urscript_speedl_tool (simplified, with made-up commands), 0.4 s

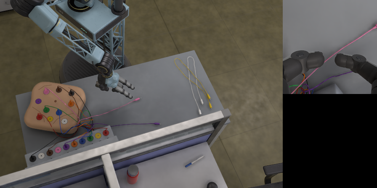R -75 1683 932, 8 100 -1, 98 -8 -17, 16, tips 0 -21 158, 30 124 157, 0 18 160, -30 124 157. Base. Camera 1811, 5 88 48, 100 -6 0

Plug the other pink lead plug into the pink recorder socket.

speedl(in_tool([0.038, 0.174, 0.115, 0.00, -0.10, 1.15]), a=5)
rq_move(229)
set_thumb([0.000, 0.000, 0.000])
set_index([0.000, 0.000, 0.000])
set_middle([0.000, 0.000, 0.000])
set_ring([0.000, 0.000, 0.000])
set_base([0.000, 0.000, 0.000])
